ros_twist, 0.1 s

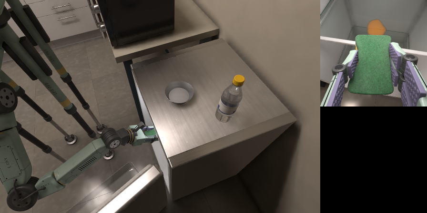R 370 514 632, -13 78 -62, 99 17 1, 48. Camera 790 441 1491, -54 15 -83, 34 94 -6

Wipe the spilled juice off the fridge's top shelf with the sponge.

twist: {linear: {x: -0.024, y: 0.186, z: -0.081}, angular: {x: 0.09, y: 0.03, z: -0.06}}
gripper: {position: 0.047}
